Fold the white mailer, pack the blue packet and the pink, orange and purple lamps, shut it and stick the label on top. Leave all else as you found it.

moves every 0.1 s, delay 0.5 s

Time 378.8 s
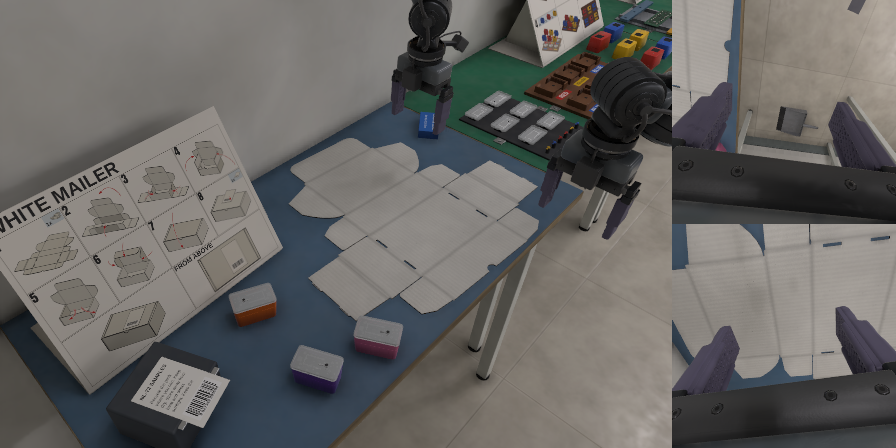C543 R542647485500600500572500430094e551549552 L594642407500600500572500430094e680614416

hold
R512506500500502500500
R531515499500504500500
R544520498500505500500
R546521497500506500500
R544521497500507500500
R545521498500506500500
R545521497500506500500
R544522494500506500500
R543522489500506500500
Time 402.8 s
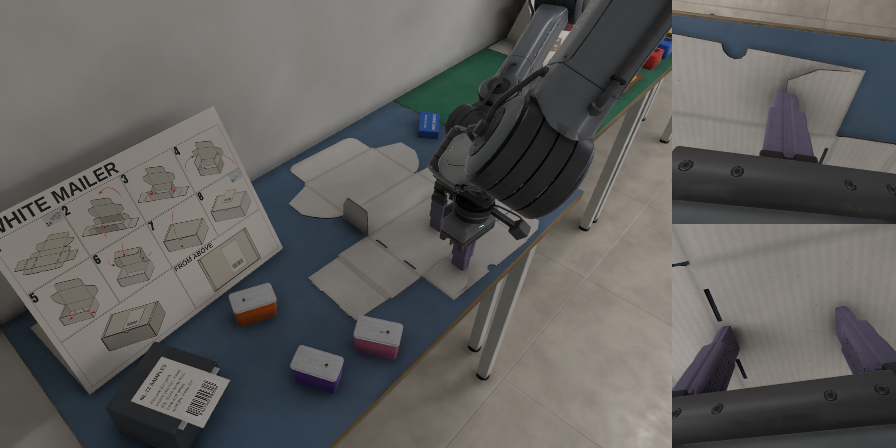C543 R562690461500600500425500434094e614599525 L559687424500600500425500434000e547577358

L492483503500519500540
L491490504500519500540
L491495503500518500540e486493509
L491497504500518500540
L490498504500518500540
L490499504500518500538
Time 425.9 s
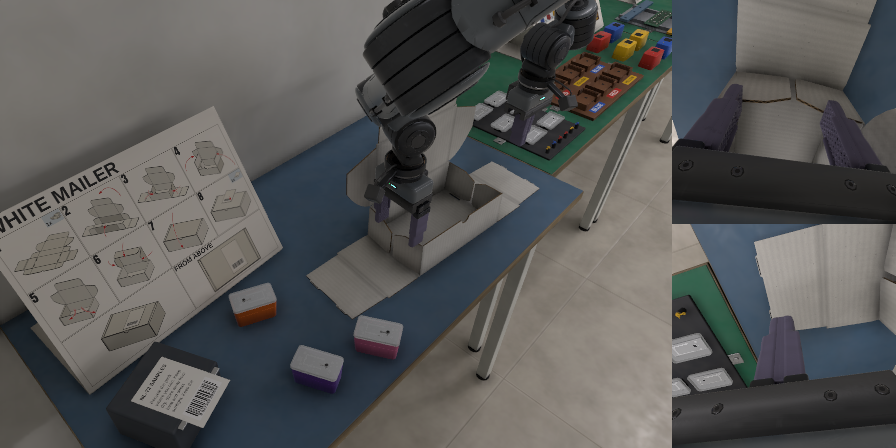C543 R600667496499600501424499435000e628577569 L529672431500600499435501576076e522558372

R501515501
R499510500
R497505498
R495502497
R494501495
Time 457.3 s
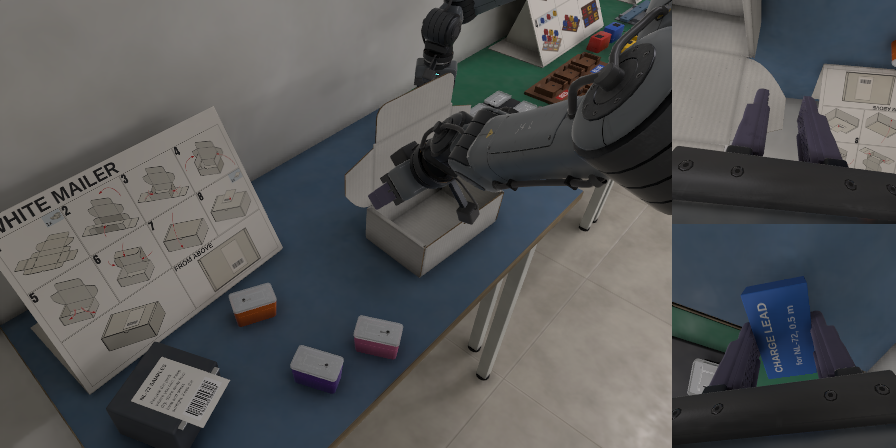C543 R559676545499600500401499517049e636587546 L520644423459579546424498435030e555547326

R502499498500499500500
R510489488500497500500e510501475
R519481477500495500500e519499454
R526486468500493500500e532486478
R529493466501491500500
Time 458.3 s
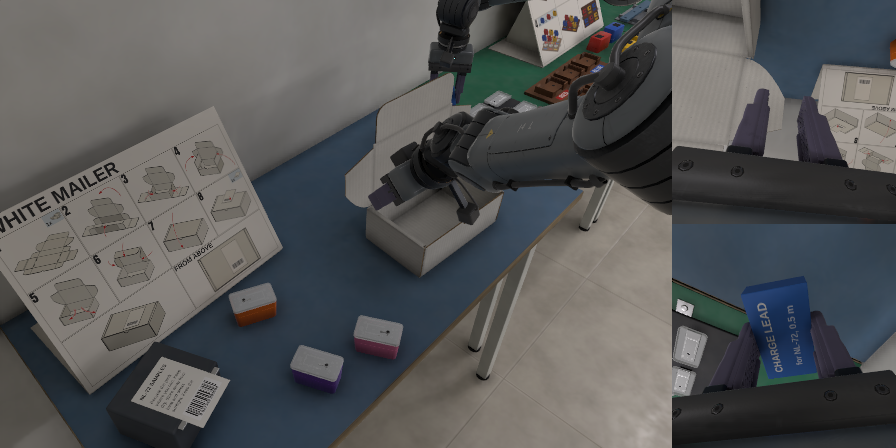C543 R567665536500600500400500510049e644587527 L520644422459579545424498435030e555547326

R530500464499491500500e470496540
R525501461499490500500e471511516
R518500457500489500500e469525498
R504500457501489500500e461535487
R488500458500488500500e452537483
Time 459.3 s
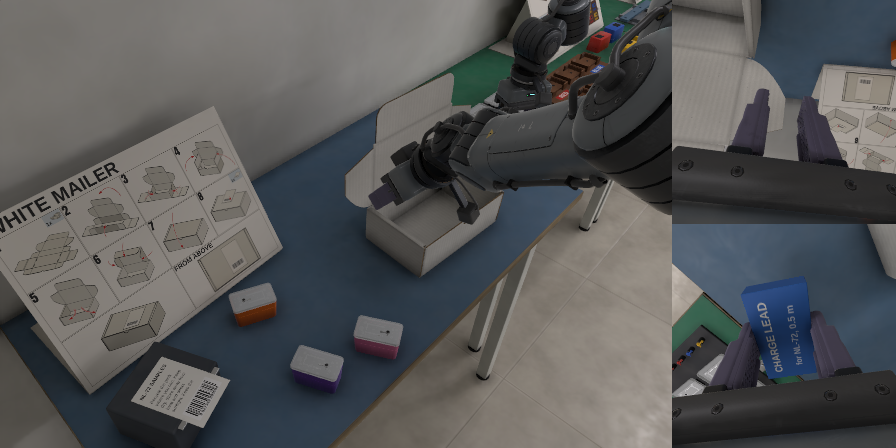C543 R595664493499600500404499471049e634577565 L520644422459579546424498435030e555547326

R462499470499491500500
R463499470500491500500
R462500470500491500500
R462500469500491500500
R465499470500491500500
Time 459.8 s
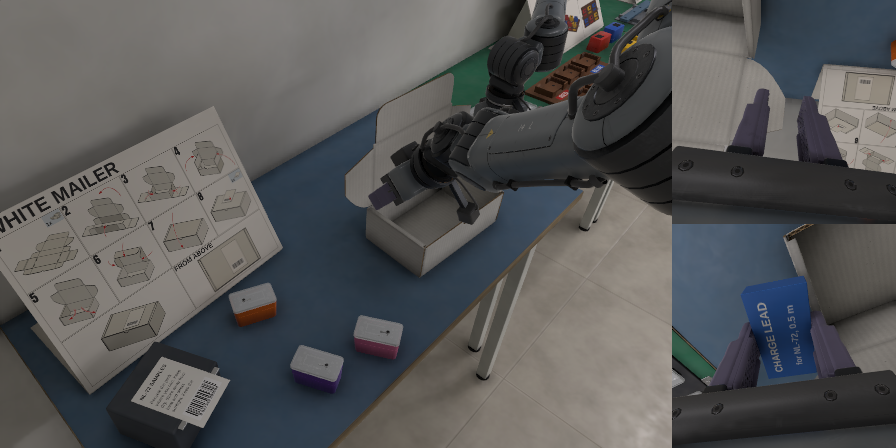C543 R577664474500600501412500452049e616592550 L520644422459579546424498435030e555547326

R477499481499494501500
hold
R501500502500500500500
R501500501
R499502500
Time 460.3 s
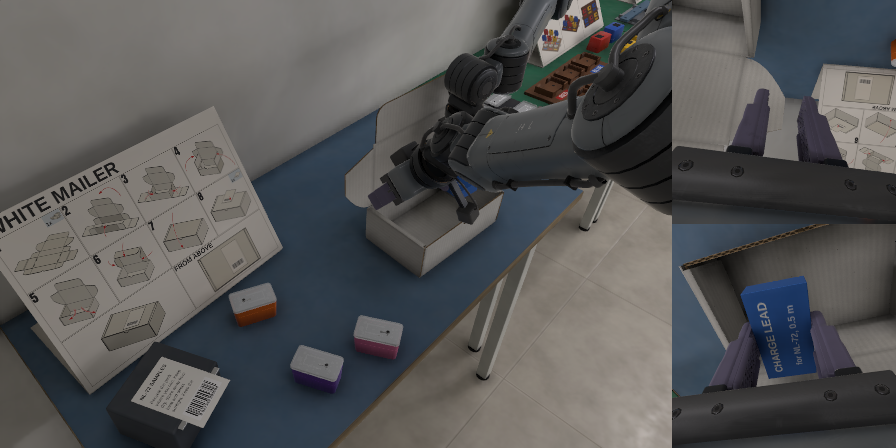C543 R556664457500600500422500437049e606600529 L520644422459579546424498435030e555547326

R499518502
R498536504
R498542503
R497540502 L500500500
R498532502
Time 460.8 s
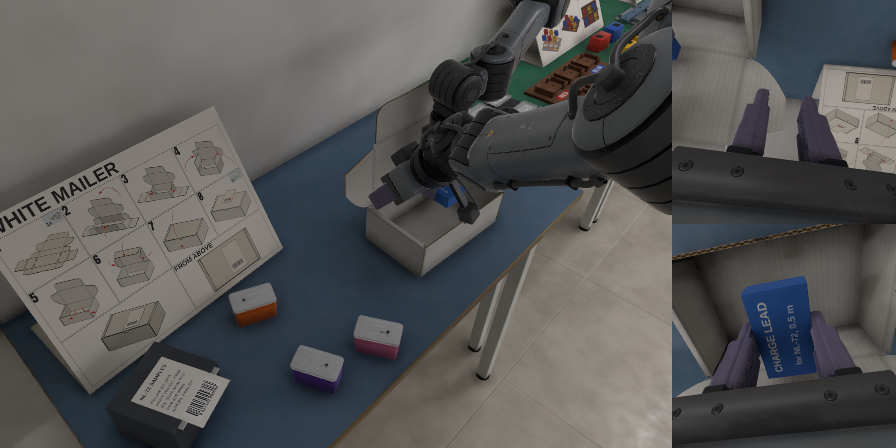C543 R550664452500600500426500433049e603600523 L520644422459579546424498435030e555547326

R500522501500500500511
R500511500
R499503499
hold
R500500501
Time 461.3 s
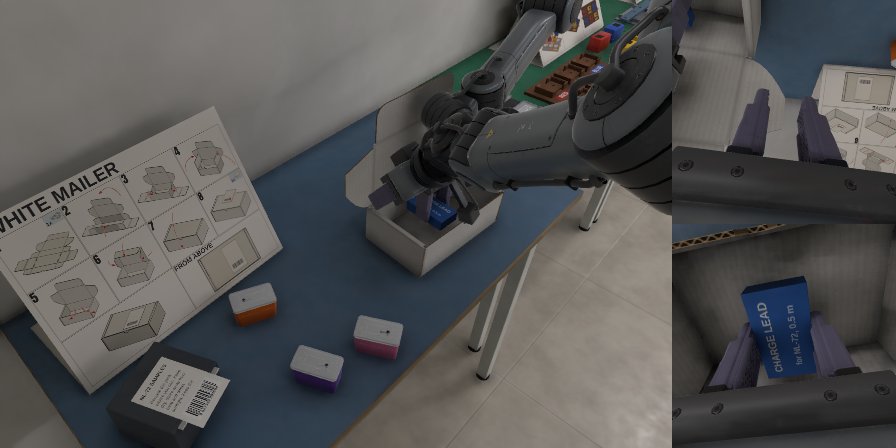C543 R548682453500600500426500433049e606600516 L520644422459579546424498435030e555547326

hold
hold
hold
R501477499 L500509486498494496535
R501455499 L499518473496489493500
R503448498 L499521469496488492500e501496498
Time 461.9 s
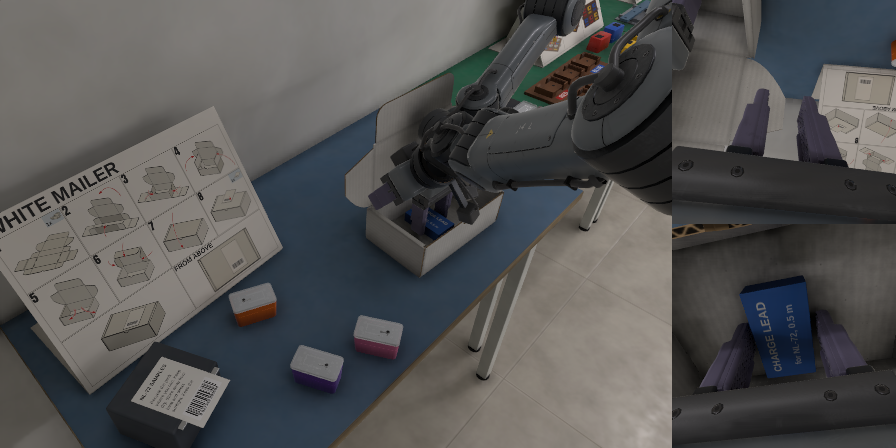C543 R548688454500600500426500433060e606600514 L520644422459579546424498435030e555547326

R508451498499500501500 L499520469495487492500
R519463501495502505500 L499520468495487492500
R532477506492503508500 L501521469495488491500
R540487509489504511500e517489553 L501521470495488491500
R542491510487504512500e511485557 L499520469495487492500
R543492511487504512500e505482551 L499520469495487492500
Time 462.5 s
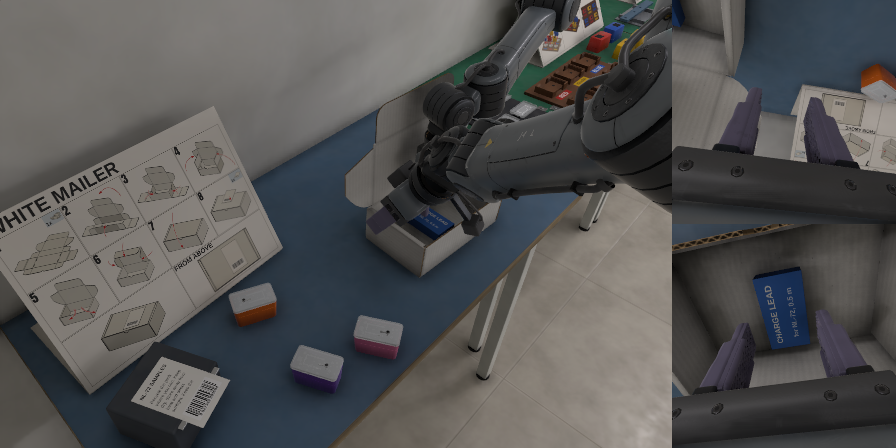C543 R549672453500600500426500433060e606600520 L520651413460584537434501425050e556546325

R544492510487504512500 L499520468495487491500
R544492510487504512500 L499520468495487491500
R544492511487505512500 L500518471495489492500e493503505
R543492512488505512500 L501511483497493496500
R542492511488504513500 L499503494
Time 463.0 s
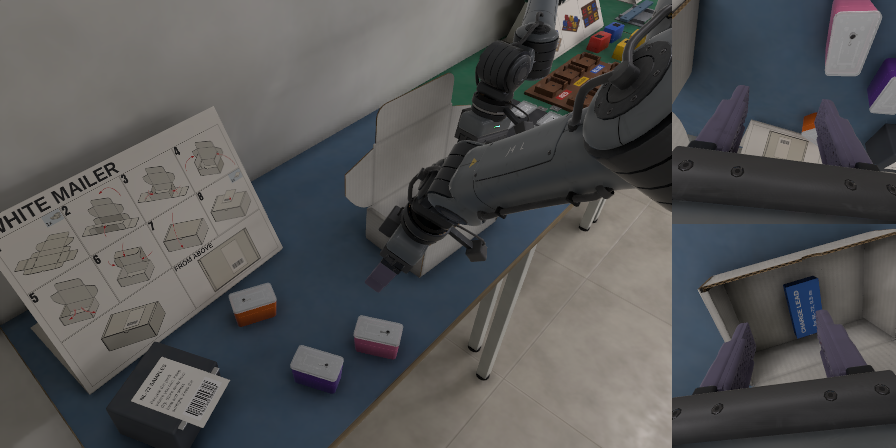C543 R566659456483597484424476439060e611596545 L519662395467593519455503411065e556546325

R542492510487504513500e520484513
R542492510487504513500e518487508
R542492510487504513500e520489502
R540492509488504512500e520492497
R524494505493502507500
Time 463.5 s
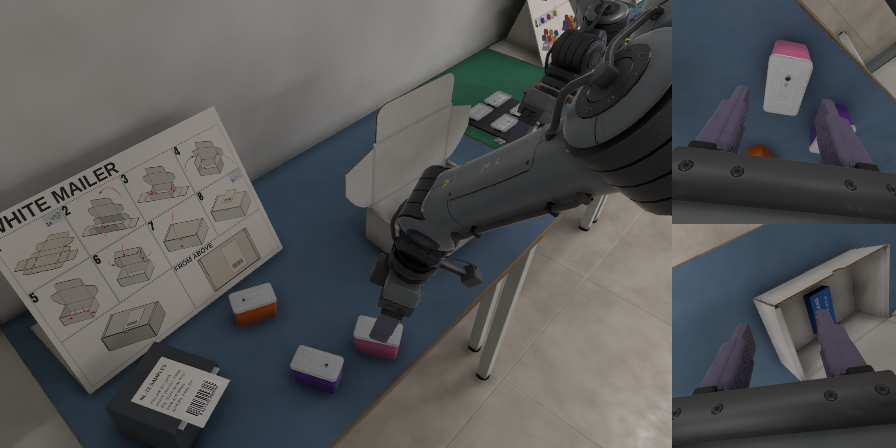C543 R590654463459584464429446455060e621585563 L519671380478597506475500403065e554548326

R507498501
hold
hold
L499517502500500499500
L497531503
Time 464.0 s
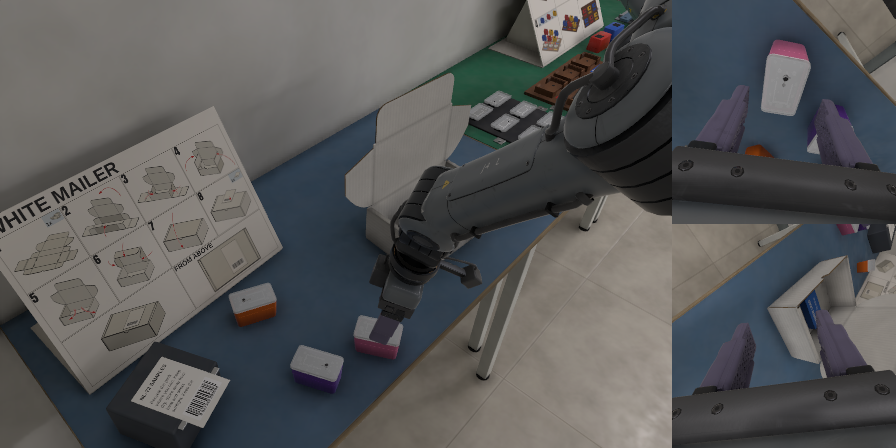C543 R614650469439561450442422477060e633578566 L519672380478597506475500403065e554547326

L497529504
L499520501
L500510499
hold
hold
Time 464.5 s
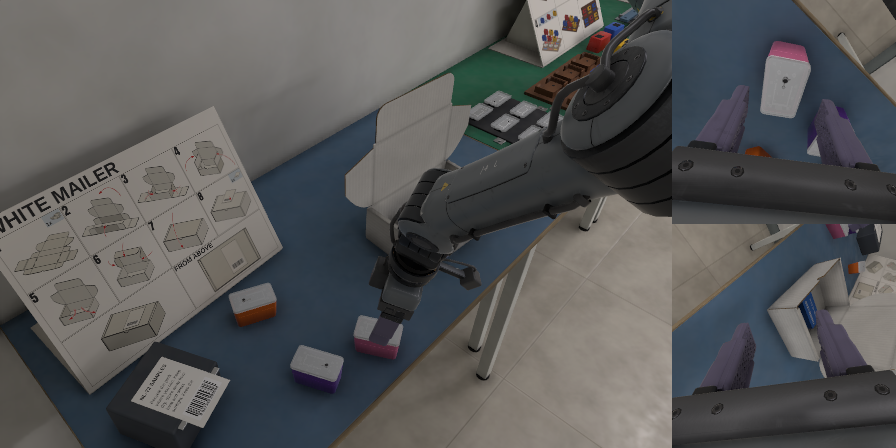C543 R616650469437559449443421478060e634577566 L519675380478597506475500403065e553550328

L500500500500500500496
hold
hold
hold
hold
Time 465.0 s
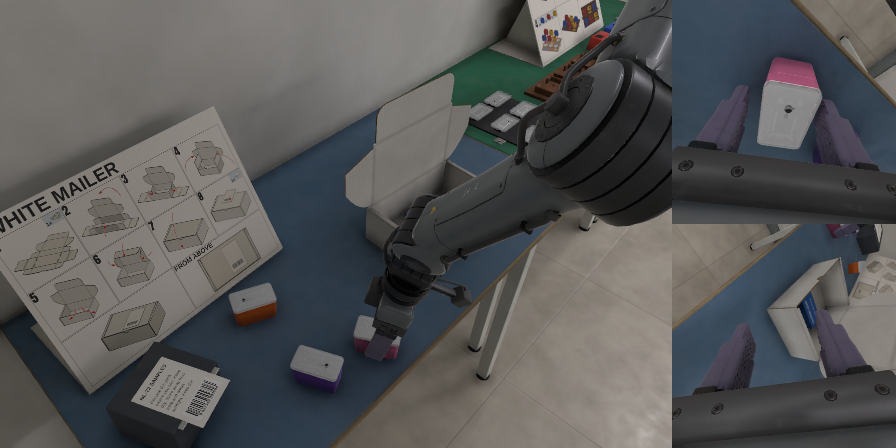C543 R615650469437559449443421478060e634577566 L518684381479598506475500403065e551556333

L500499500500500500496
hold
L500500500500500500496
hold
L500500500500500500496
hold
L500500500500500500496
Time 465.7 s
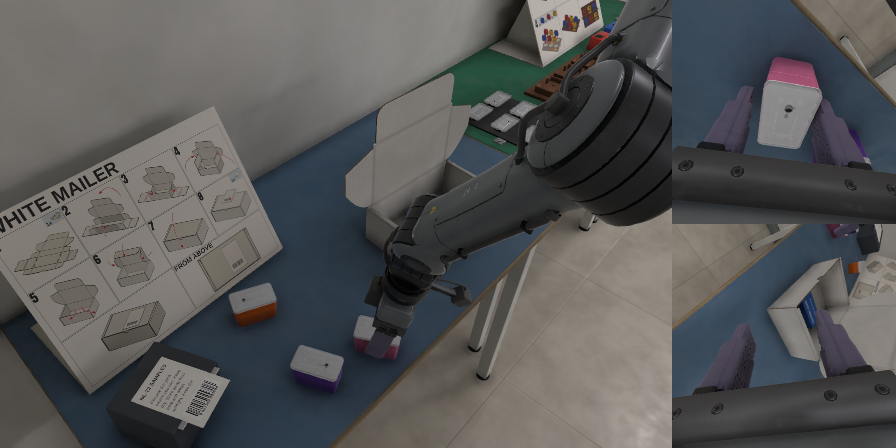C543 R615650469437559449443421478060e634577566 L518684381479598506475500403057e551556333

hold
L500500500500500500496
hold
L500500500500500500496
hold
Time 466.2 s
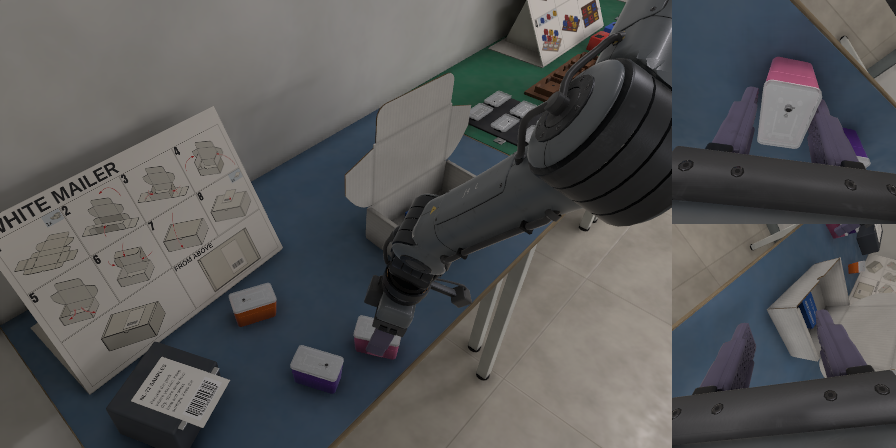C543 R615650469437559449443421478060e634577566 L518684381479598506475500403045e551556333

hold
L500497500
L501481500e501487491
L502464499e505476483
L503456498e509473481
L503459499
L501476500
L500493500
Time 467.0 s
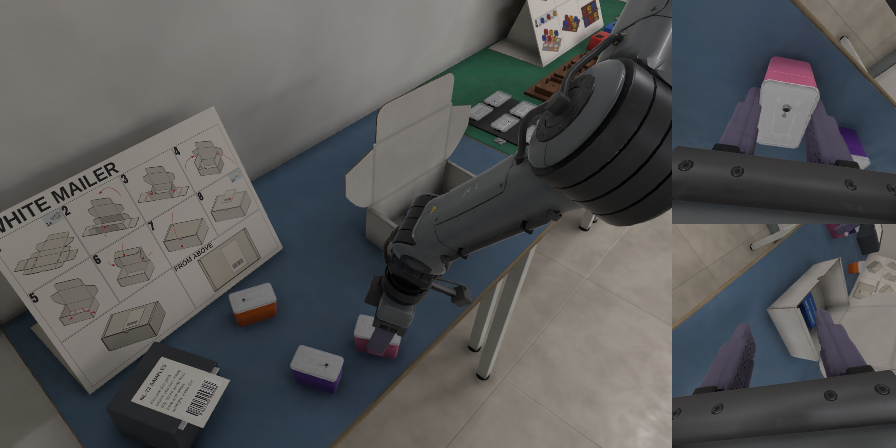C543 R615650469437559449443421478060e634577566 L518683381479598506475500403043e551555332

hold
L500500500
L501498502
L507491514500502500500
L514484528500505500500
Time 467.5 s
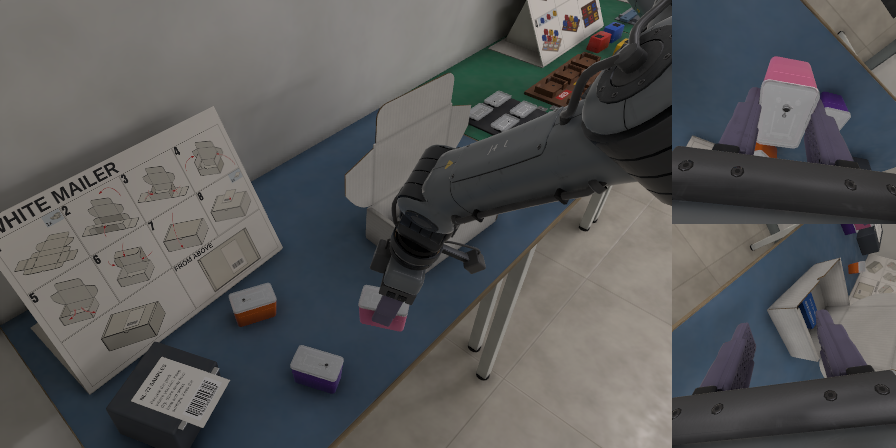C543 R615650469437559449443421478060e634577566 L519664380478597506475500403043e555544324

L518488537500507500500
L520495541500509500500e486512513
L521499542500509500500e484515516
L521500542500509500500e484517519
L522501541500509500500e484519522
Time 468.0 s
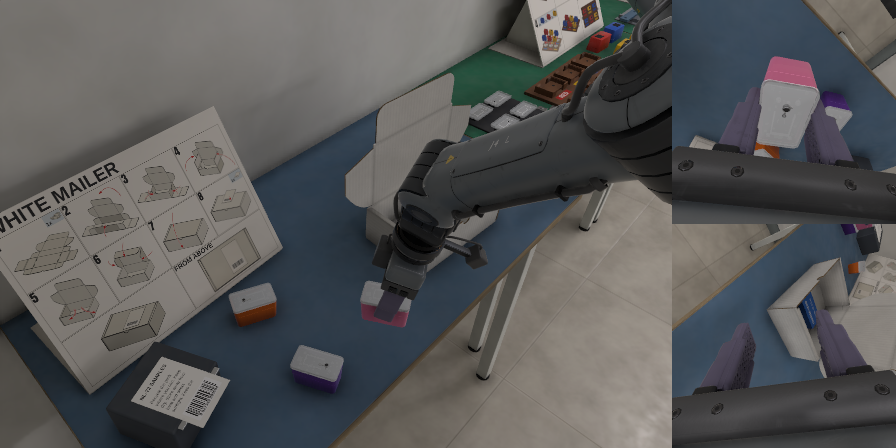C543 R615650469437559449443421478060e634577566 L521662383479597506474500404043e555544324

L521500541500509500500e484520524
L520500542500508500500e484521526
L520500542500508500500e486522530
L521500542500509500500e487522532
L521500541500509500500e489523535
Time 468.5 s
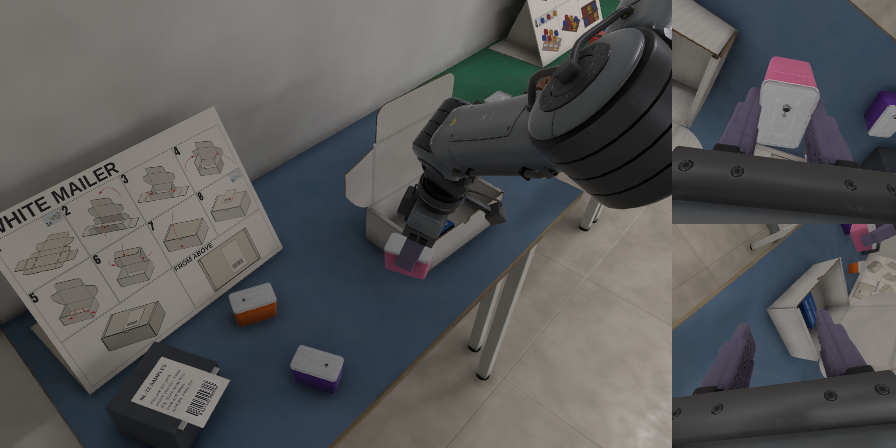C543 R615649469437559449443421478060e634577566 L532659405480597509458500409043e548550331

L521500541500508500500e491523537
L521499542500508500500e494523539
L521500542500508499500e497523541
L521500541500508500500e500522541
L521500541500509500500e502520542
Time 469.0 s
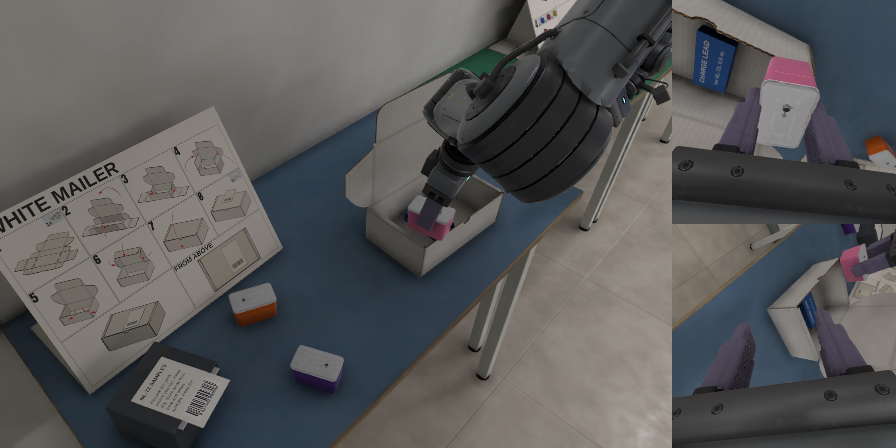C543 R615650469437559449443421478060e634577566 L543659429481597513444500417043e540562347

L520500539500508500500e504517540
L511499524500504500500
hold
L500500498
hold
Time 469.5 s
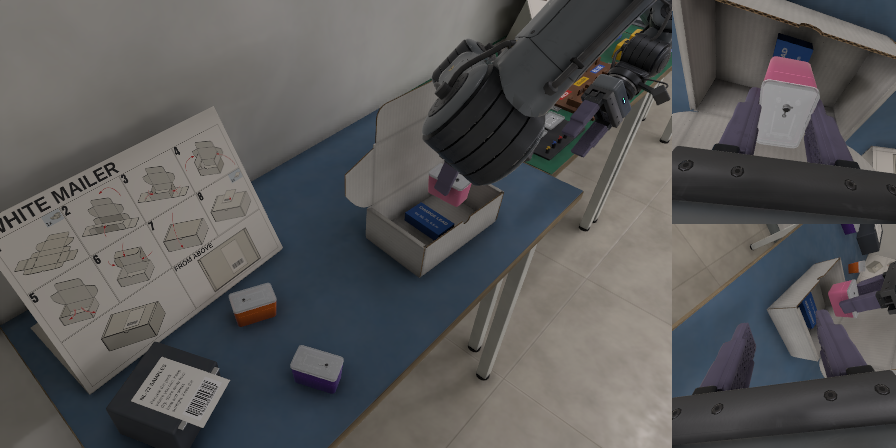C543 R615650469437559449443421478060e634577566 L555659452484597516431500427043e538575369

L500503501
L499520502
L497537503
L496542503e494498511
L497540503e495499514
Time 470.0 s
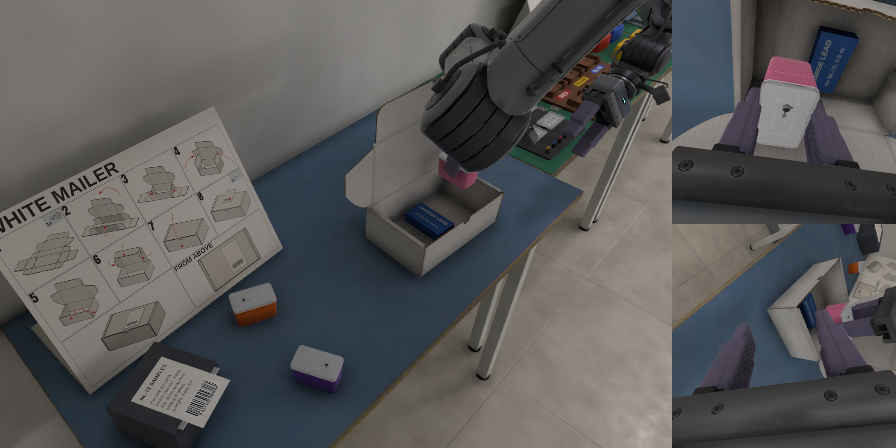C543 R615650469437559449443421478060e634577566 L560659463485597517426500433043e539580381

L498531501
L500521500501501500511
L500511500
L500503500500500500500
L500500500
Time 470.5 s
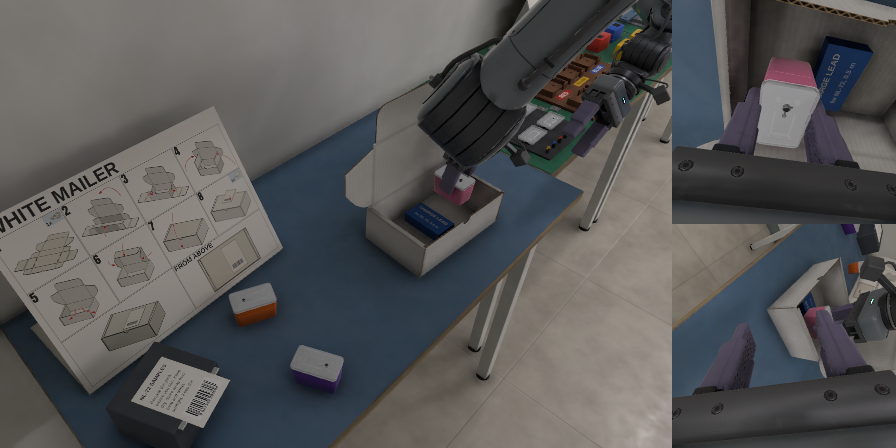C543 R615650469437559449443421478060e634577566 L560673464485598516426500433043e538580384

hold
hold
L501477499
L501456497500499500511e497494483
L496454490500497500500e498494479
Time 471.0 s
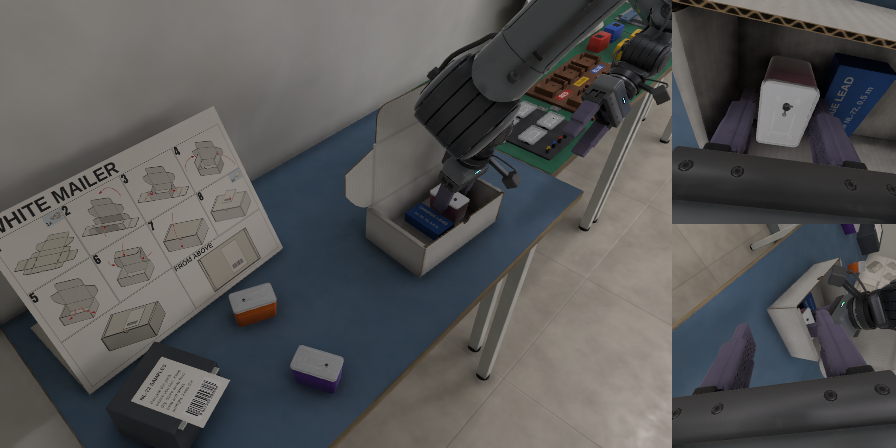C543 R615650469437559449443421478060e634577566 L559683464485597517426500433054e538581387

L489463482500495500500e500494475
L479481473500490500500e500492470
L469497466499486500500e500488467
L465503463499485500500e500485466
L465504463500485500500e501483467
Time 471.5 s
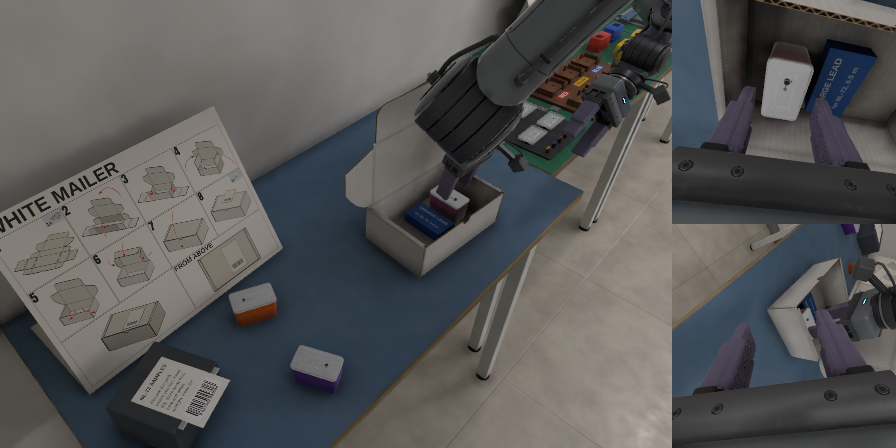C543 R615649469437559449443421478060e634577566 L559671463485597517426501432054e538579383

L466504463500485500500e502484469
L465504463500485500500e504485472
L465504464500485500500e505486474
L465504464500485500500e505487478
L463504466500485501500e503488482
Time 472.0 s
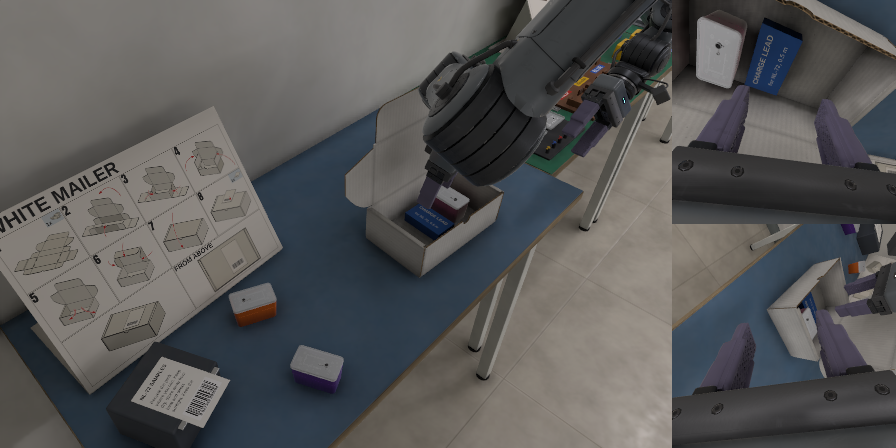C543 R615650469437559449443421478060e634577566 L545664446482598513443500418065e537573366

L462504468500485501500
L460503471500485500500
L458504474500485500500
L456504478500485500500
L455504480500485500500e491497508
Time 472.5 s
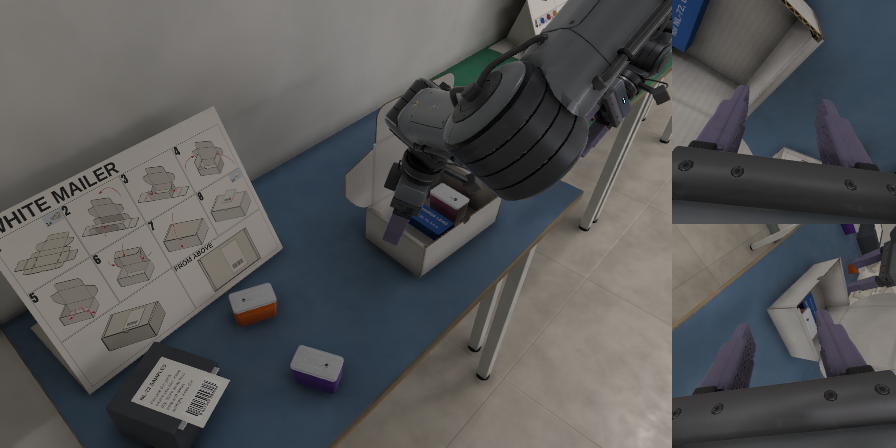C543 R615650469437559449443421478060e633577566 L525667426479598507470500405065e540565351

L453503481500485500500e488497512
L452503483500485500500e488500514
L454504482500485500500e488502517
L454503483500485500500
L453503483499485500500
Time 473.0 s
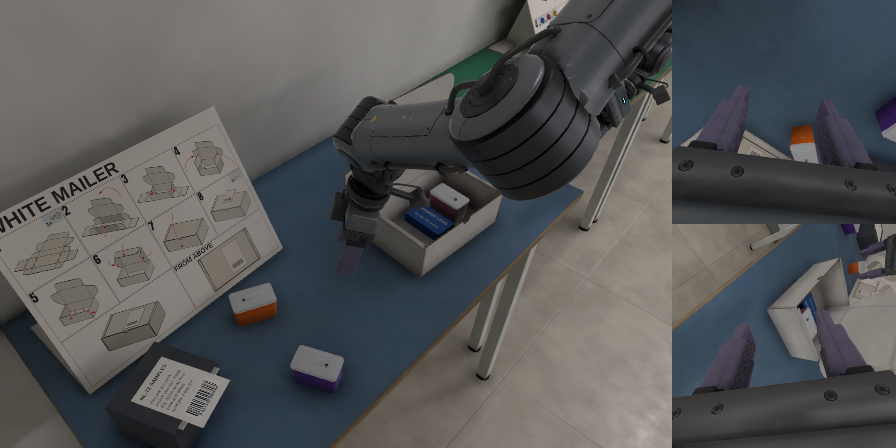C543 R616650469437559449443421478060e634577566 L502669411478597501499500400065e540562347

L457503484499487500500
L474502490500492501500
hold
hold
L500500500500500500500
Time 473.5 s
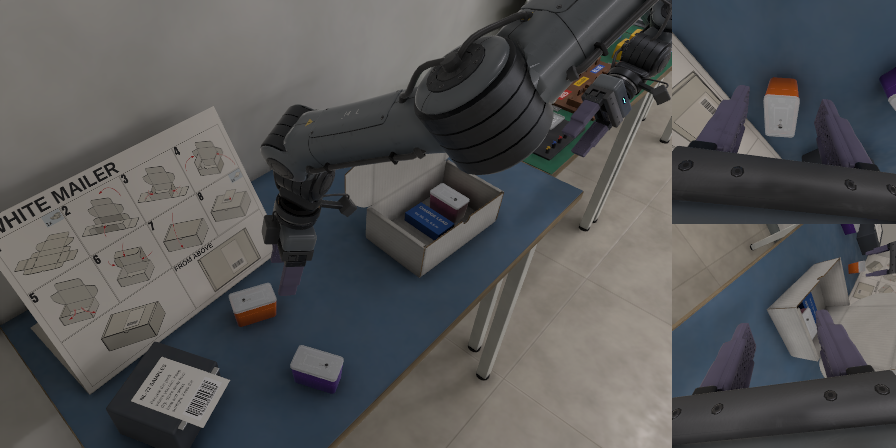C543 R615650469437559449443421478060e634577566 L475671401479598494528500404065e533562356

hold
L500499500
hold
L500503500
L498516501
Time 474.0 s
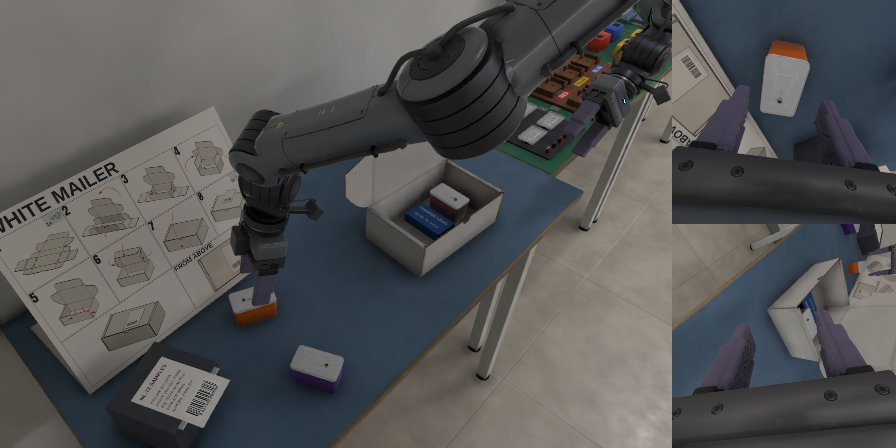C543 R616650469437559449443421478060e634577566 L466672397479597492538500407065e530563363

L497529502
L498529502
L498520501
L498509500
hold
